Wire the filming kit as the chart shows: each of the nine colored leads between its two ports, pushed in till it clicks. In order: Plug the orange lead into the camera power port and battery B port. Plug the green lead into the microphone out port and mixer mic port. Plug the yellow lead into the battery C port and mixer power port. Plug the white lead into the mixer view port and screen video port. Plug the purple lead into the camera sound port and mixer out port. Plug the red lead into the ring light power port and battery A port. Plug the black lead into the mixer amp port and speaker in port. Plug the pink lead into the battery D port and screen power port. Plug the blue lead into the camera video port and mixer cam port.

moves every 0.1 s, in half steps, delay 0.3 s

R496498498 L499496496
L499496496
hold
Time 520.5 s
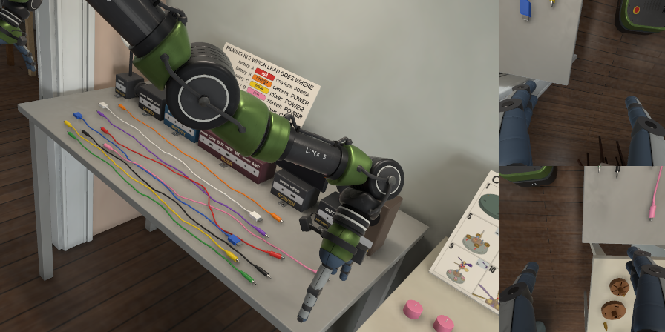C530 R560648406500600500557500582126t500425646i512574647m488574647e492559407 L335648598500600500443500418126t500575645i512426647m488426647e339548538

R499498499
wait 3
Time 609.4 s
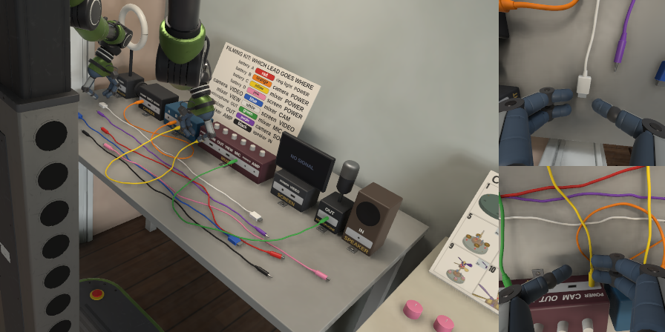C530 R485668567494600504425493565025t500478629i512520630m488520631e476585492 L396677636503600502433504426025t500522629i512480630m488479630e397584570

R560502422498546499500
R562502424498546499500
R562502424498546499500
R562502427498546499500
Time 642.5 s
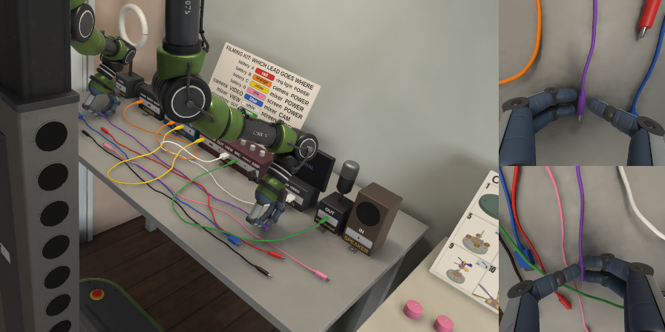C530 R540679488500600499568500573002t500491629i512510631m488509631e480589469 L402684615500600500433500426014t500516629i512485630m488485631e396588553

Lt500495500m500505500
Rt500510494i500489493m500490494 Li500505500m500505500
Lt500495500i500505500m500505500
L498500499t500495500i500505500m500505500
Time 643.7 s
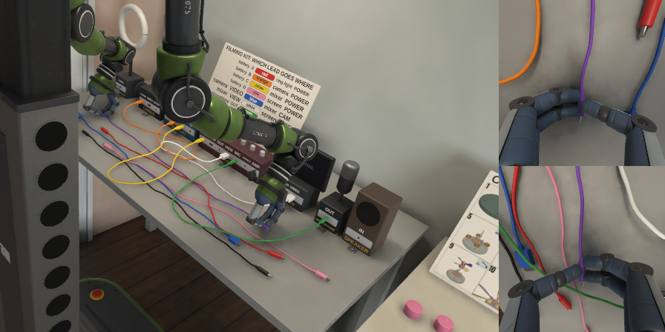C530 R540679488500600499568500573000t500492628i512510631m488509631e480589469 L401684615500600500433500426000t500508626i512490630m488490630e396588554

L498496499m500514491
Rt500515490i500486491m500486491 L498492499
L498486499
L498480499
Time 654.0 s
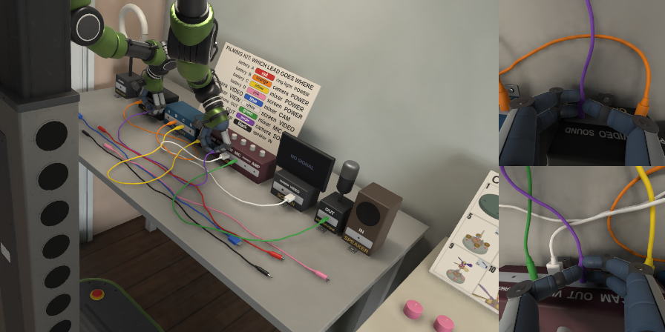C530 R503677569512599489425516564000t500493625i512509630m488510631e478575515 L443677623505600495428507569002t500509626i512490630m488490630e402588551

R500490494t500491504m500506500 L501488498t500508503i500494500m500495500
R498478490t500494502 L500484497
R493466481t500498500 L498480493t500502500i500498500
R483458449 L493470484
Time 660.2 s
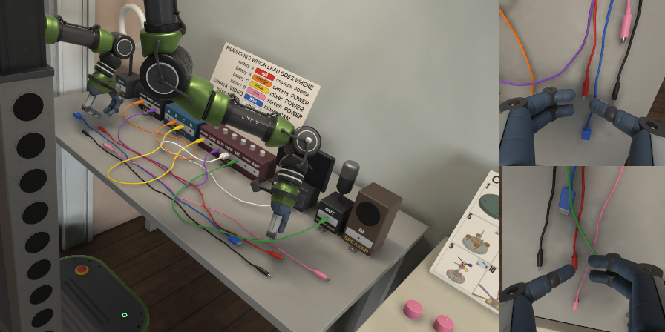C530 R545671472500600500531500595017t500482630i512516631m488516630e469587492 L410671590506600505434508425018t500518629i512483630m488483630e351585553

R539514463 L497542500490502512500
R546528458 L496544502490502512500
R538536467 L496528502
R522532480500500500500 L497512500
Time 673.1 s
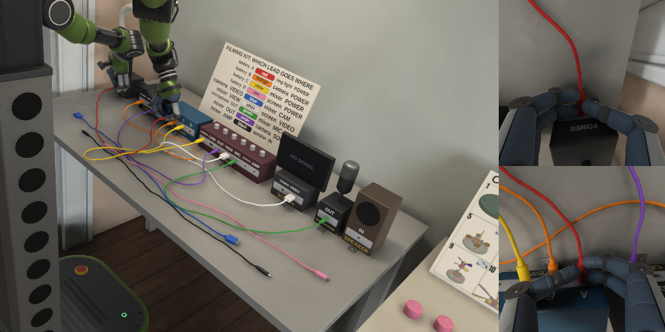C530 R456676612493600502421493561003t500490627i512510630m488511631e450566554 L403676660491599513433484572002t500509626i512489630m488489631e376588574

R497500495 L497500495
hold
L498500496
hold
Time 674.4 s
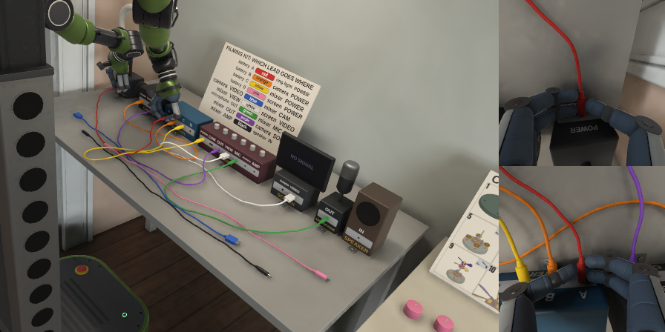C530 R455676612493600503421493561015t500483629i512515631m488515631e450569551 L403676659492599514433484572015t500516629i512485630m488485630e375588573

R498460456 L493470484
R496458424 L486462473
R508466397500510500500 L481464463501492498500
R528478383500522500500 L476470454501480498500
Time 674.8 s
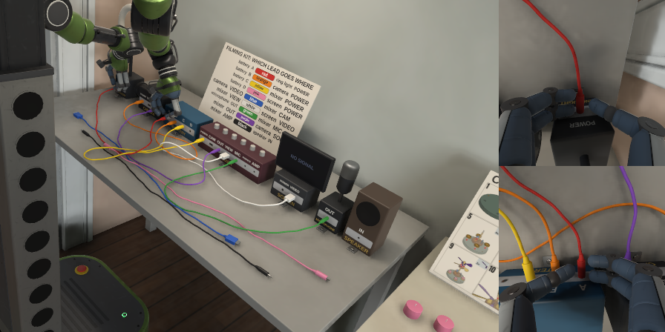C530 R455671609493600502421493561016t500483630i512516631m488516631e450575543 L402673658492599514432484572016t500517629i512484630m488484631e374589571

R551492381498534499500 L473480448500466497500
R564498384498542499500 L471488447498458496500
R570502386498546499500 L470494446498454496500
R570502386498548499500 L467496446498452496500
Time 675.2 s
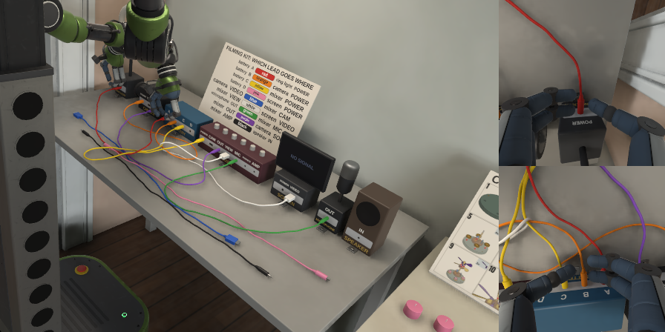C530 R459667592493600503428493569015t500483630i512515631m488515630e453585520 L398668652492599514426485565016t500517629i512484630m488484631e370589565

R567502384498548499500 L464498446498450496500
R564502381497548497500 L460498448498450496500
R558502379498548499500 L459500450500450494500
R555502379500548497500 L457500451500450494500
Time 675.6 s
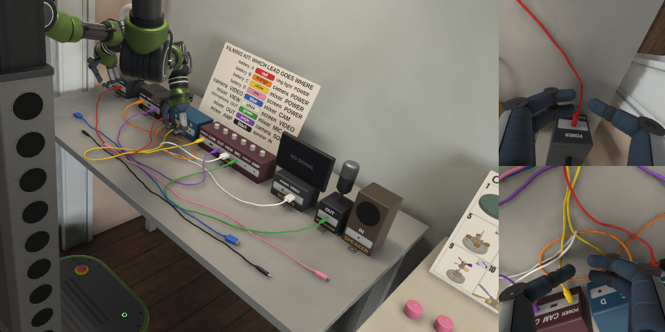C530 R471668573495600504449494586015t500483630i512515631m488515630e455588503 L393668643491599510410488543016t500517629i512484630m488484631e368588561

R551500378500548497500 L458500454498450493500
R547500375500548497500 L456502453497452495500
R545502375497548497500 L456502453497452495500
R540502374496550499500 L456502453498452496500
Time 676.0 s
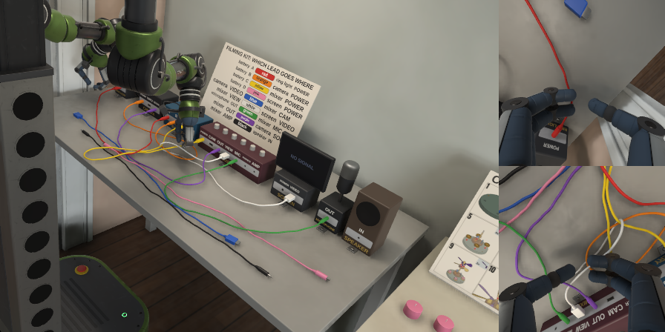C530 R481668553497600505475494597015t500483630i512515631m488515630e452589488 L386668635492599508401491515016t500517629i512484630m488484631e366588557

R537502375493550499500 L456502453498450496500
R536502373493550499500 L456502453498450496500
R534502372493548499500 L458502454498450496500
R533502371494548498500 L457502451498452496500
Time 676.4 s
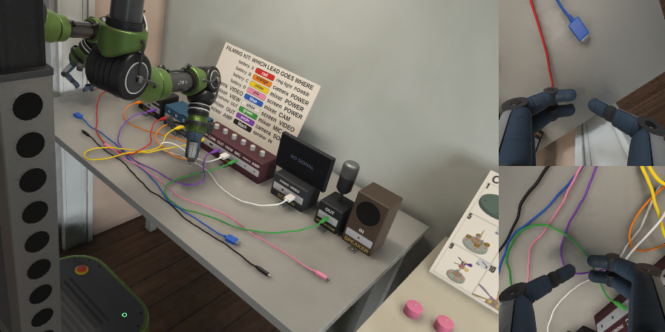C530 R488668532498600505504496600015t500483630i512515631m488515630e444587479 L379668627494600504401494486015t500517629i512484630m488484631e365587552

R532500372495548496500 L458502454500452494500
R530502371495548496500 L456502453500452494500
R528502380495548496500 L459504455500450494500
R522504390496548499500 L464506459498450496500
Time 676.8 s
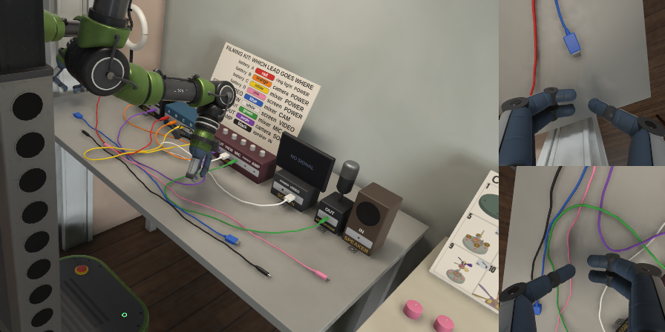C530 R494669508500600502536498593015t500483630i512515631m488515630e433585479 L371669618496600502410498455015t500517629i512484630m488484631e365586547

R517506415496546499500 L473508470498454496500
R513510441496540499500 L483508480498460496500
R508510465496528499500 L489506488497472497500
R505508481 L494506492498486499500
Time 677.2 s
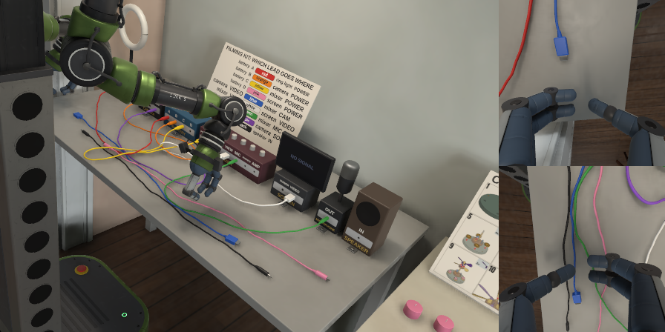C530 R498669490501600501560499580015t500483630i512515631m488515630e428585488 L365670612499600501426500432015t500517629i512484630m488484631e368585543

R503504490 L495504496
hold
L497500497
hold
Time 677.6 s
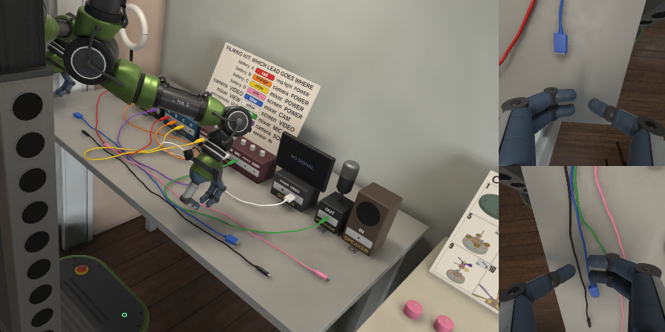C530 R499671487501600500567500574015t500483630i512515631m488515630e430586490 L364671610500600500433500426015t500517629i512484630m488484631e370585543

hold
R500500500 L500500500
hold
hold
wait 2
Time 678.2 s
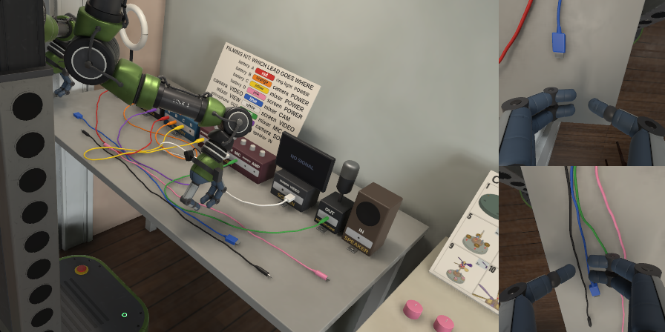C530 R499671487501600499567500574015t500483630i512515631m488515630e430586490 L364671610500600500433500426015t500517629i512484630m488484631e370585543

R499500502
L499502502
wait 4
B500495500
B500485500
B500473500
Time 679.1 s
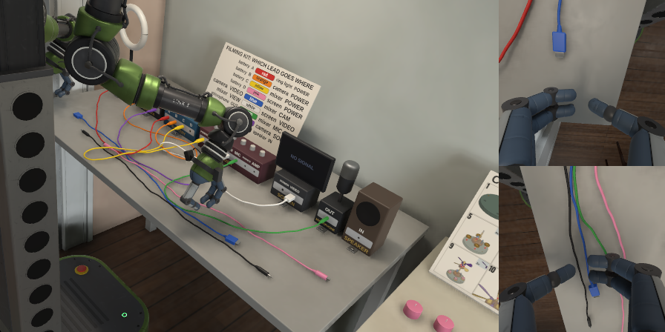C530 R499671487501600499567500574015t500483630i512515631m488515630e430586490 L364671611500600500433500426015t500517629i512484630m488484631e370585543

B500461500
L508494491 B500451500
B499443501
R503502497500500500500 B499439501
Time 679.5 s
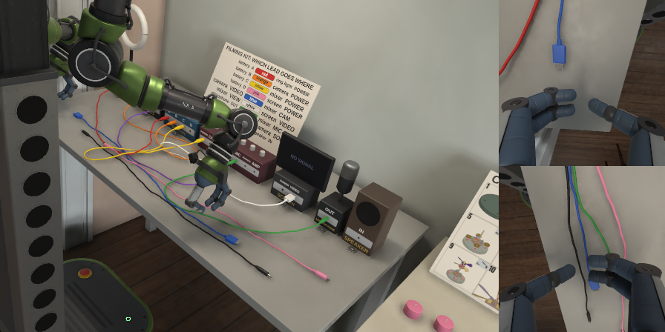C530 R506670481501600499567500574015t500483630i512515631m488515630e438586484 L371672604500600500433500426015t500517629i512484630m488484631e377585536

B500438500
B500440500
B500444500
B500451500
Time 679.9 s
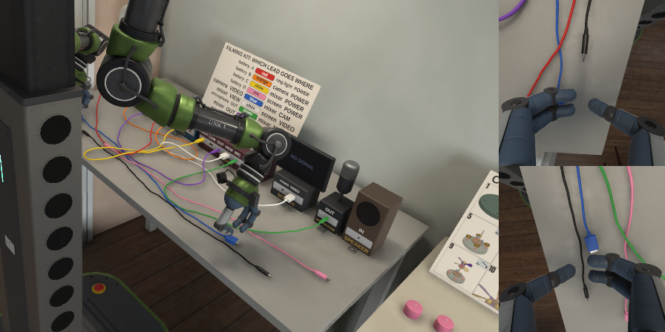C530 R528671461501600499567500574015t500483630i512515631m488515630e456586466 L393671584500600500433500426015t500517629i512484630m488484631e396585519

B500460500
R496498502 B500472501
B500484500
hold
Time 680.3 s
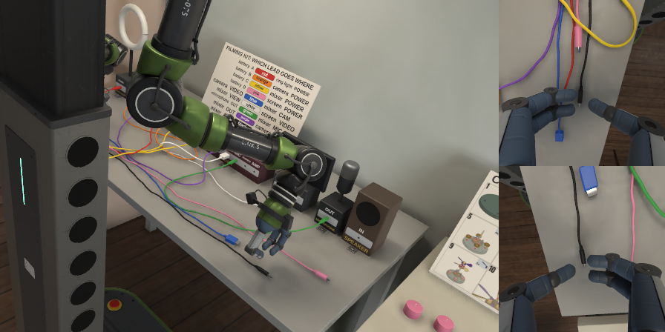C530 R543671448501600499567500574015t500483630i512515631m488515630e472586452 L407671571500600500433500426015t500517629i512484630m488484631e412585505

hold
hold
hold
hold
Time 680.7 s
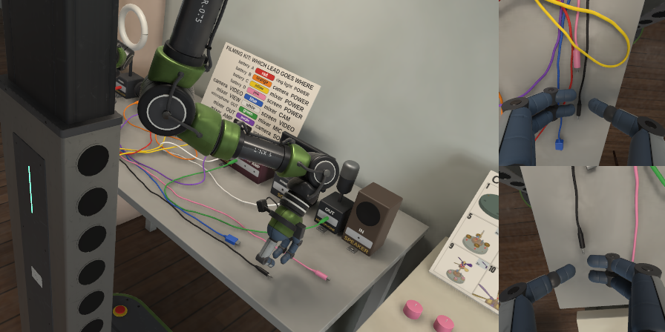C530 R544671446501600499567500574015t500483630i512515631m488515630e475586449 L409671570500600500433500426015t500517629i512484630m488484631e415586502

hold
hold
hold
hold
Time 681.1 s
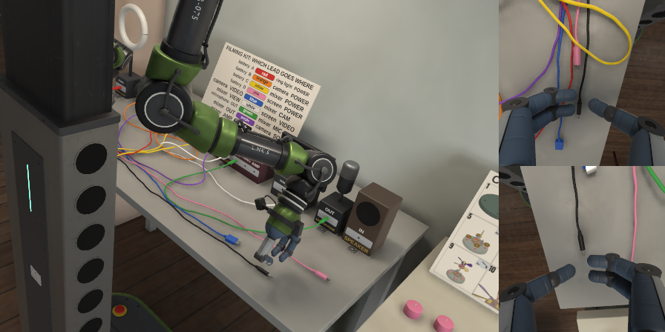C530 R544671446501600499567500574015t500483630i512515631m488515630e475586449 L409671569500600500433500426015t500517629i512484630m488484631e415585502

R495522503 L466504531
R490542505 L438510558
R492544504 L425526570
R495530503 L435540558
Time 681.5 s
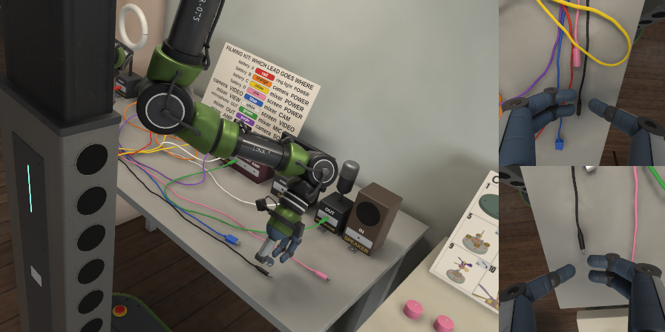C530 R544673447501600499567500574015t500483630i512515631m488515630e475586449 L406671572500600500433500426015t500517629i512484630m488484631e415586503

L458538538
L477526518
L490512505
hold
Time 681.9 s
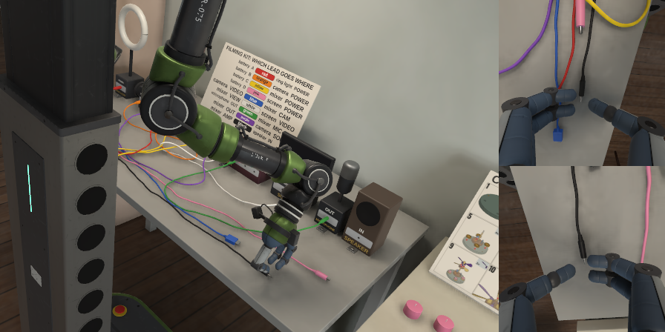C530 R543678447501600499567500574015t500483630i512515631m488515630e477586449 L396677581501600500433500426015t500517629i512484630m488484631e418588515

hold
hold
L500500500
hold
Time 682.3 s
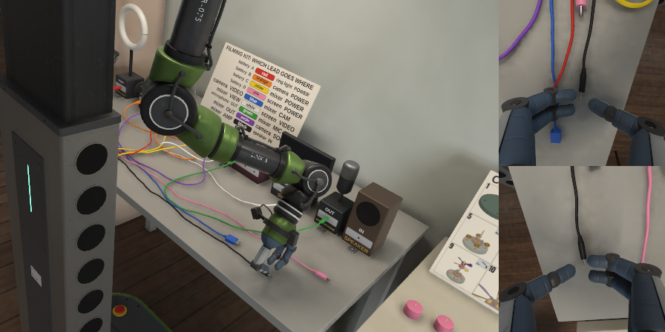C530 R543678447501600499567500574015t500483630i512515631m488515630e477586449 L396678581500600500433500426015t500517629i512484630m488484631e418588516

hold
R492504506500498500500 L508504491
R484512513500496500500 L516508484
R479522519500492500500 L522518477500498500500
R479528519500492500500 L525526477
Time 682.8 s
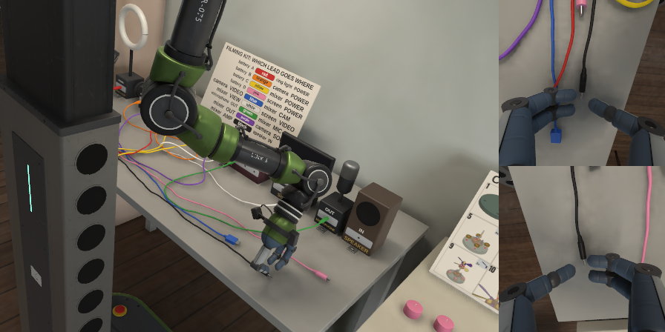C530 R543678448501600499567500574015t500483630i512515631m488515630e477586449 L396678581500600500433500426015t500517629i512484630m488484631e418588516

R486528514500492500500 L518526481
R492522506500492500500 L511522491
R499514502 L503514497
R498508499 L500508500
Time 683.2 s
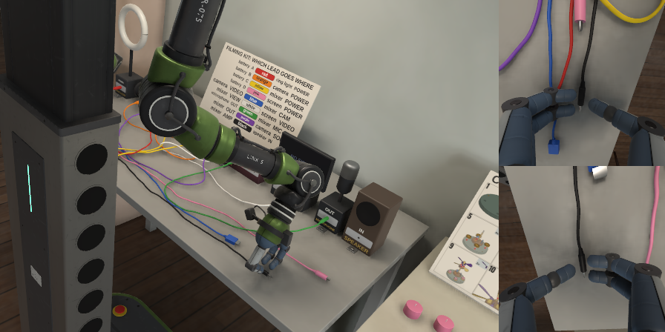C530 R539683451501600499563500578015t500483630i512515631m488515630e476586447 L400682578500600500434500425015t500517629i512484630m488484631e417588514

hold
hold
Rt500504500i500496500m500496500 Lt500496500i500504500m500504500
Rt500505500i500495500m500495500 Lt500495500i500505500m500505500
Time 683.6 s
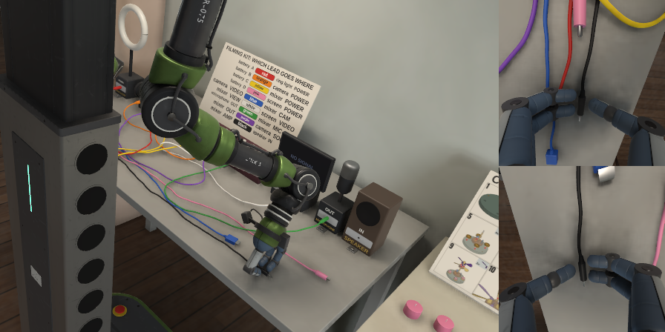C530 R539684451501600499562500579015t500483629i512515631m488515630e477586447 L400684578500600500434500425015t500517629i512484630m488484631e417588515

Rt500505500i500495500m500495500 Lt500495500i500505500m500505500
Rt500505500i500495500m500495500 Lt500495500i500505500m500505500
Rt500505500i500495500m500495500 Lt500495500i500505500m500505500
Rt500502499i500498499m500498499 Lt500499500i500501500m500501500
R500502500t500509493i500493495m500493495 Lt500493496i500506497m500506497
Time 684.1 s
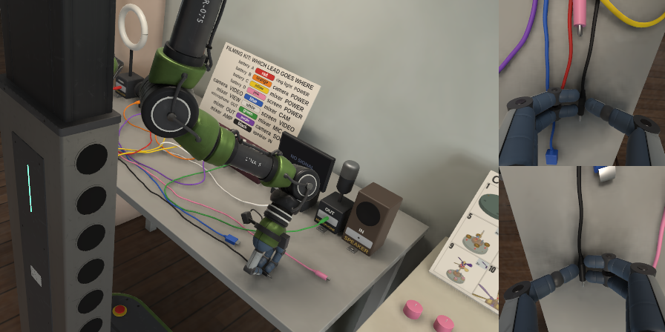C530 R539684451501600499562500579005t500488629i512511631m488511631e477586447 L400684578500600500434500425005t500512629i512489631m488489631e417588515

Rt500508493i500494495m500494495 Lt500489492i500509494m500510494
Rt500507496i500494497m500494497 Lt500491494i500507496m500508496
Li500508496m500508496
Lt500492496
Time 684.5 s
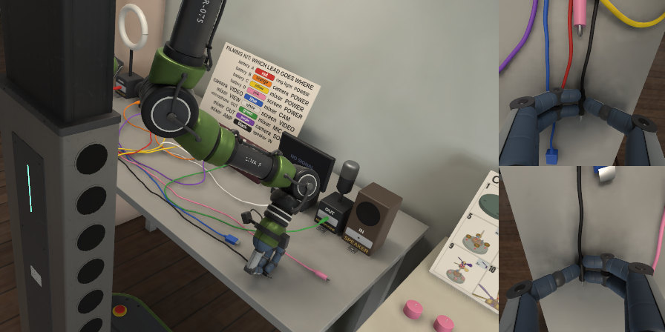C530 R539684451501600499562500579002t500490628i512509630m488509630e477586447 L400684578500600500434500425002t500510629i512490631m488490631e417588515

Ri500494497 Lt500491495m500508495
Li500509495m500509495
R500498500 L500498500
R500494500 L500494500t500490494
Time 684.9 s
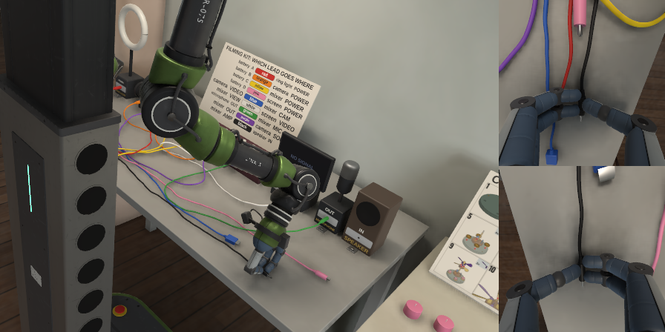C530 R539684451501600499562500579002t500490628i512509631m488509630e477586447 L400684578500600500434500425001t500509628i512490631m488491631e417588515

R500486500 L500486500
R498480499 L500480497t500489493i500510494m500510494
R498476499i500493496m500493497 L500476497
R498476499t500507496i500492495m500493496 L498476499t500489492i500511493m500511493
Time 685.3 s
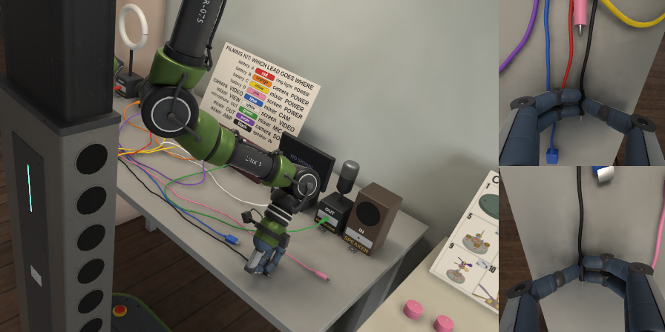C530 R539683451501600499562500579002t500490628i512509631m488509631e476586447 L400683578500600500434500425001t500508628i512490631m488491631e417588514

L498482499
R501490498t500508495m500492495
Lt500489493i500512493m500512493
Rt500509495i500491495
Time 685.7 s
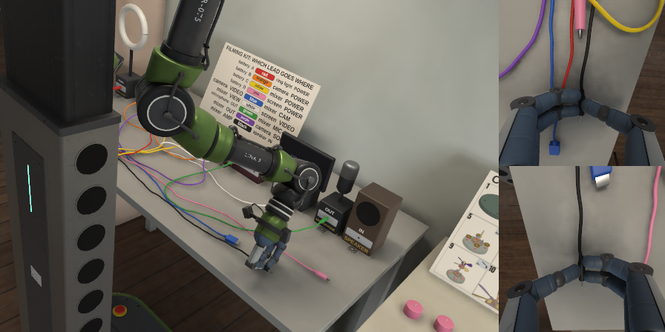C530 R539679451501600499562500579002t500490628i512509631m488509631e475585446 L400679578500600500434500425000t500508627i512490631m488491631e417588512

R498500499 Lt500488492i500513492m500513492
Rt500510495i500490494m500491494
R500498500500496500500 L504494501500504500500
R504494501501490498500t500510494i500489493m500490493 L512486502498510499500t500487491i500514491m500514491
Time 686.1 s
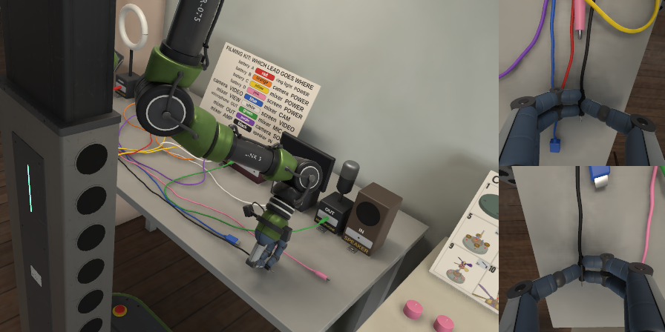C530 R539679451501600499562500579001t500491628i512509631m488509631e474585446 L400679578500600500434500425000t500508627i512491631m488491631e417588512

R512484505501482498500 L527468502498518499500
R520472507501476498500t500511493i500488492m500489492 L546446505498526499500
R526462509502472501500 L561428505500530497500t500486490i500515490
R529460509502470501500 L571420505500532497500
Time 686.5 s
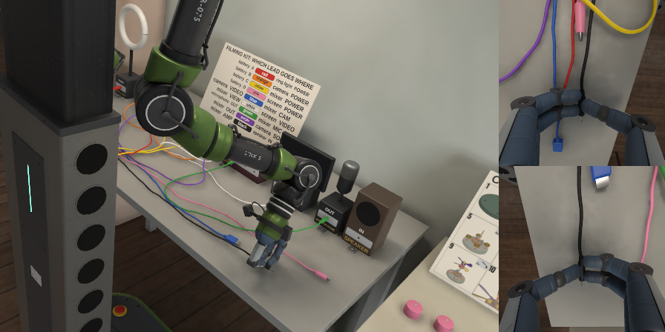C530 R540678451502600499558500582001t500491628i512509631m488509631e474585446 L402677578500600500430500429000t500508627i512491631m488491631e417587511

R532458511503470500500t500511493i500487491m500487492 L577422502501534496500
R532460511501470498500 L584428500506536492500
R532460514501470498500 L590438495510538488500
R534462513501470498500t500512493i500486490m500486491 L594448491513538485500
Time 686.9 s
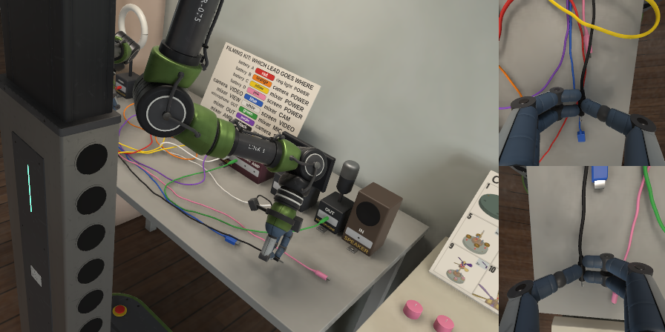C530 R545672453501600500543499590000t500492627i512509631m488509631e474585445 L413664579501600500418500442000t500508627i512491631m488491631e413587507

R537462513503470500500 L600460487513538485500
R538464514503470500500 L605470484510538485500
R540466515502470501500t500513492i500485489m500485489 L606480482507536488500
R541470516500470500500 L608488481505536488500
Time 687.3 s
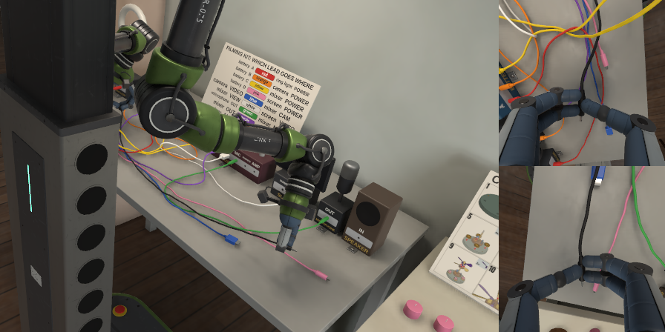C530 R550665455502600502527498596000t500492627i512509631m488509631e476586445 L429655578508600505408509462000t500508627i512491631m488491631e406585504

R543474518501470498500 L607492478505534488500
R545478517501470498500 L607494475502534488500
R545484517501470498500 L607494472502534488500
R545488517501470498500 L607494470502534491500
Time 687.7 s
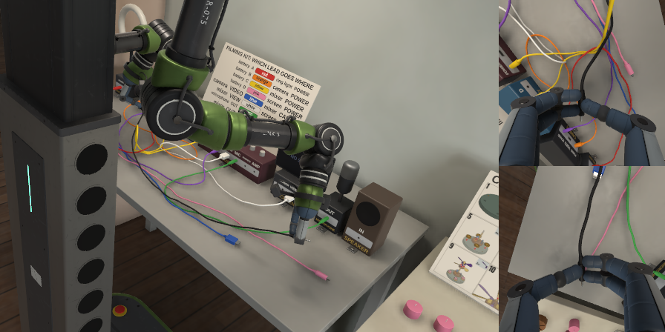C530 R557660458501600503509497600000t500492627i512509631m488509631e479586445 L448652575515599507403516483000t500508627i512491631m488491631e401586508

R548494517503470500500 L606494467502534491500
R550498518503470500500 L605494463501534493500
R550504518501470498500t500512493 L604494460501534493500
R547510519501470498500 L601494457501534493500
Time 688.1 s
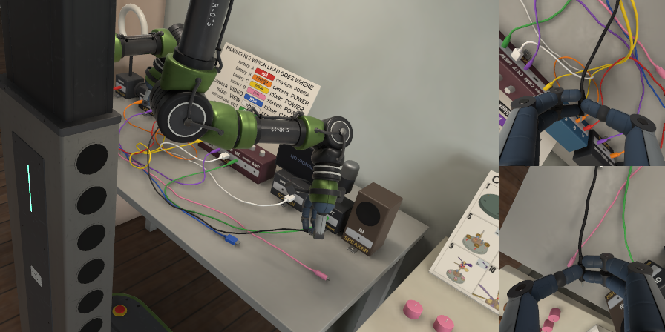C530 R567658462501600504489496599000t500492627i512509631m488509631e484587447 L468651569521598505402521505000t500508627i512491631m488491631e402587516

R545516517501470498500 L600492453500534494500
R541522516501470498500 L598492449498534496500
R540526515501470498500 L596496445498534499500
R538530514503468500500 L593502442499534502500
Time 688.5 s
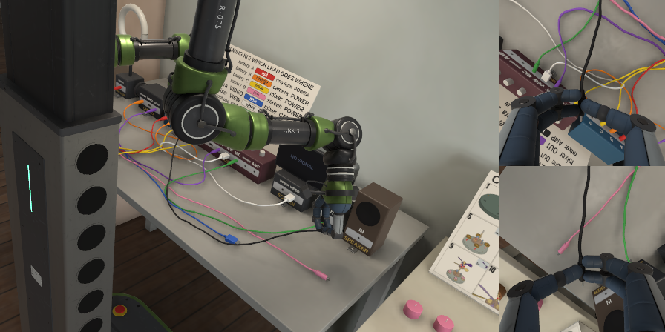C530 R575660465500600505472495596000t500492627i512509631m488509631e489588449 L486650562525597501406524525000t500508627i512491631m488491631e408588523

R537530515503468500500 L590512440499532504500
R537532515503470500500 L587524437498530509500
R535532517501470498500 L581538438499526517500
R535532517501470498500 L574552437499522526500
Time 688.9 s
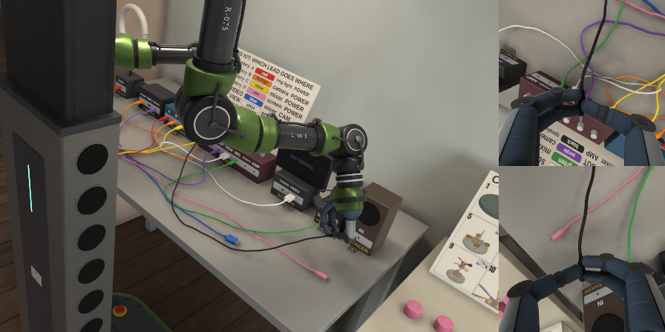C530 R581664467499600506457494590000t500492627i512509631m488509631e495589451 L500651554523597496411523540000t500508627i512491631m488491631e419589527

R534530518501470498500t500512494i500484488m500485488 L567562442501520527500
R534530521501470498500 L562570442502522523500
R532528524501470498500 L556570453501524514500
R528522523501470498500 L548568468499528507500
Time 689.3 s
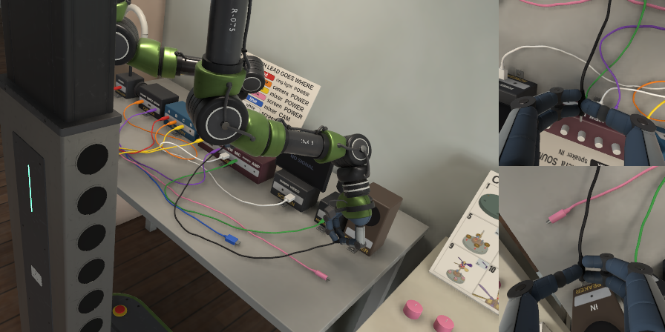C530 R588671471498600506440494580000t500492627i512509631m488509631e500589453 L514660542508599494416510554000t500508627i512491631m488491631e438586529

R523516519503472500500 L540558484499528502500
R517512517504474498500 L531548500498528499500
R512508513501480498500 L524534509500522497500
R509504511 L517520511
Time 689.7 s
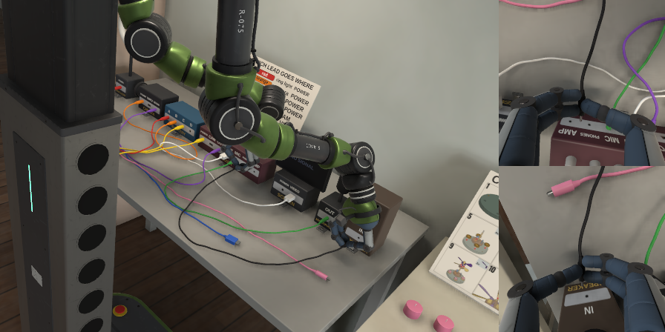C530 R593675475497600507427493568000t500492627i512509631m488509631e505588455 L523672537502600493425506566000t500508627i512491631m488491631e455581527

R506500508t500511495m500484488 L512510510
R503500505 L506504508
R502498504 L505502507
R500498503
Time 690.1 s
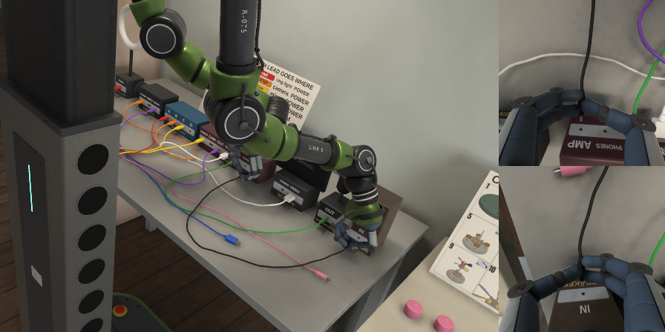C530 R595676476497600507423493563000t500492627i512509631m488509631e507588456 L526676538502600493431507572000t500508627i512491631m488491631e461577528

hold
hold
hold
hold
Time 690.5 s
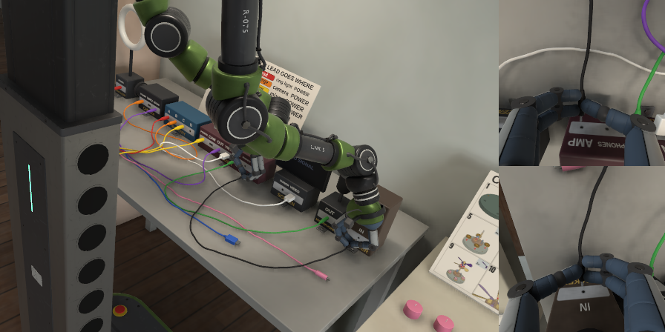C530 R596676477497600507423493563000t500492627i512509631m488509631e508588456 L527676539502600493431507572000t500508627i512491631m488491631e463577528

hold
hold
L496498499
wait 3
R504498508t500510496i500484487m500484487 L504498508498498499500
R508498515503500500500 L508498515
R511496517 L511498517
R510496516 L510498516500498500500
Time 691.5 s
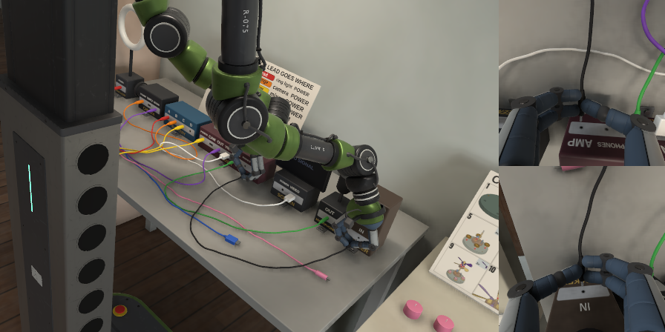C530 R596676477497600507423493563000t500492627i512509631m488509631e508588456 L527676539502600493431507572000t500508627i512491631m488491631e462577528

R508496512 L508496512
R507496511 L507496511
R508494509 L506494508500500500500
R508494509 L508494509
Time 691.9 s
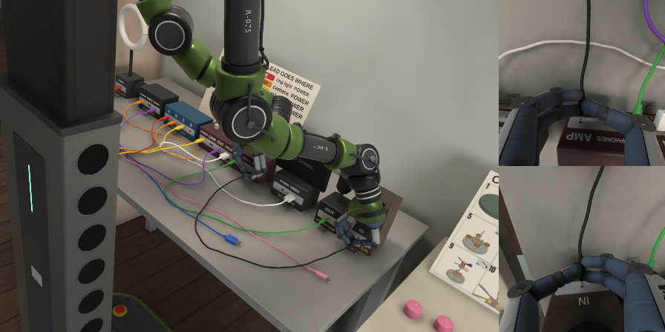C530 R598676480497600508423493563000t500491628i512509631m488509631e510588457 L529676542503600492430508571000t500508627i512491631m488491631e466575529

R508496509 L508496509
R506496508
hold
hold
